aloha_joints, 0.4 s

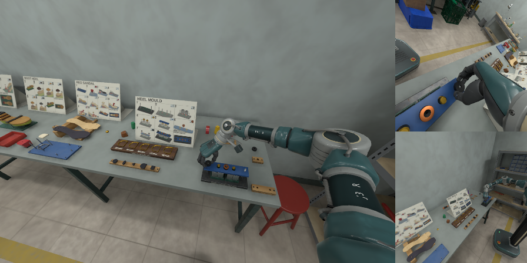R joints 85 41 -105 82 -54 58 101, 531 -91 107, 1 -1 -100, -24 97 -1, 25, tips 15 26 125, 24 66 125, 6 67 125, -10 43 56, -22 42 51. Torso joints 736. Base. Camera 138 -9 666, 75 -5 -66, -7 -100 0
[1.481, 0.713, -1.831, 1.436, -0.940, 1.017, 1.771, 0.26, 0.015, 0.026, 0.125, 0.024, 0.066, 0.125, 0.006, 0.067, 0.125, -0.010, 0.043, 0.056, -0.022, 0.042, 0.051, 0.736, 0.000, 0.000, 0.000]

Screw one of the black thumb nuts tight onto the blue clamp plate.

[1.461, 0.592, -1.802, 1.266, -0.919, 1.291, 1.450, 0.36, 0.015, 0.021, 0.125, 0.024, 0.071, 0.125, 0.006, 0.072, 0.125, -0.010, 0.043, 0.055, -0.021, 0.042, 0.051, 0.736, 0.000, 0.000, 0.000]
